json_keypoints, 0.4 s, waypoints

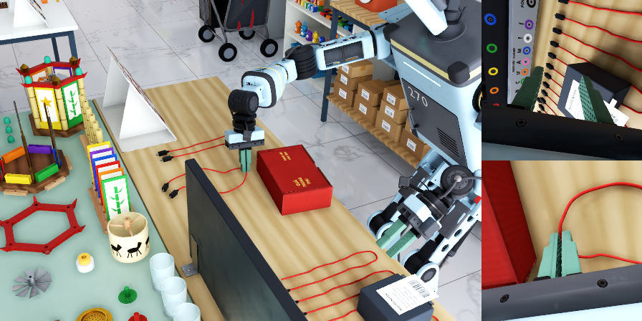R 651 -123 43, 4 22 -98, 100 -4 3, 3. L 526 426 156, 77 5 -64, -64 -5 -77, 47. Base. Camera 1159 1131 987, -30 -77 -56, -93 36 1
{"right": {"points": [646.8, -149.6, 159.9, 639.9, -123.0, 42.5, 663.0, -123.9, 43.3]}, "left": {"points": [434.0, 419.4, 232.8, 504.4, 424.2, 130.1, 547.4, 427.6, 181.9]}, "base": [0.0, 0.0, 0.000]}

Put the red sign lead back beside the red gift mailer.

{"right": {"points": [655.8, -89.9, 157.4, 658.5, -54.3, 42.4, 678.7, -56.9, 43.8]}, "left": {"points": [433.9, 419.3, 232.7, 504.3, 424.1, 130.0, 547.4, 427.5, 181.8]}}
